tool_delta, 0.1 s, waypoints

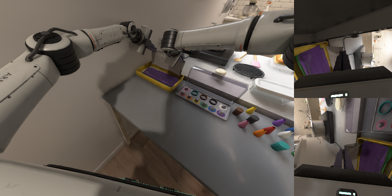R 200 270 552, 45 56 69, -48 81 -34, 7. L 49 269 679, 51 57 64, 39 -82 42, 2. Base. Head 10 48. Camera 426, 0 74 67, 100 0 0

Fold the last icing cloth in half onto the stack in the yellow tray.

R501508503499500499497 L500492504501500500499 B500500500 E499497
